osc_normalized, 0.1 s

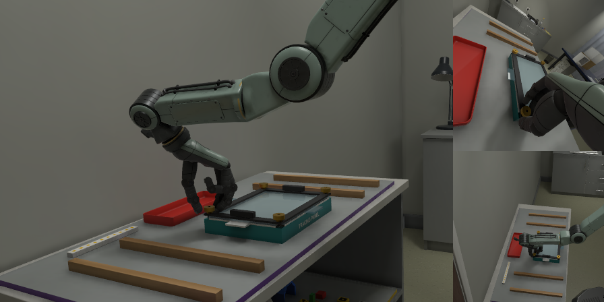R 580 -221 79, 0 0 -100, -82 -58 0, 30, tips 20 31 148, 31 81 150, 8 81 150, -13 48 79. Base. Camera 275 878 370, 22 -96 -15, -97 -22 -6

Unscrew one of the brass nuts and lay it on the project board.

[0.000, -0.003, -0.002, 0.000, 0.000, 0.000, 0.47, 0.000, 0.000, 0.000, 0.000, 0.000, 0.000, 0.000, 0.000, 0.000, 0.000, 0.000, 0.000, 0.000, 0.000, 0.000]
